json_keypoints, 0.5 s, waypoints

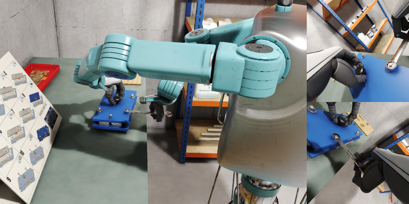R 384 20 41, 0 -1 -100, 60 -80 1, 0, tips 18 45 104, 25 56 110, 6 45 66. L 566 26 73, 1 -26 -97, -5 97 -26, 20, tips 16 -30 124, 26 -65 125, 7 -65 125. Base. Camera -35 855 635, 41 -77 -49, -87 -49 5
{"right": {"points": [384.3, 20.8, 160.8, 378.5, 27.6, 40.7, 390.5, 11.6, 40.9], "thumb": [18.5, 44.8, 103.7], "index": [25.4, 55.9, 110.3], "middle": [6.5, 44.5, 66.1]}, "left": {"points": [564.2, 56.5, 188.9, 564.5, 45.1, 67.7, 566.5, 6.4, 78.0], "thumb": [16.3, -29.9, 123.7], "index": [26.4, -64.9, 125.4], "middle": [7.0, -65.1, 124.7]}, "base": [0.0, 0.0, 0.000]}

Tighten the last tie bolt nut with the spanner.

{"right": {"points": [383.3, 24.4, 158.8, 376.9, 31.9, 38.8, 389.6, 16.2, 38.9], "thumb": [17.7, 42.7, 104.9], "index": [19.4, 47.8, 105.9], "middle": [6.5, 44.5, 65.8]}, "left": {"points": [564.3, 54.6, 169.9, 565.1, 35.4, 50.8, 566.4, 11.0, 57.4], "thumb": [20.1, -68.0, 105.8], "index": [20.9, -43.2, 116.9], "middle": [5.7, -47.4, 116.9]}, "base": [0.1, 0.0, 0.000]}
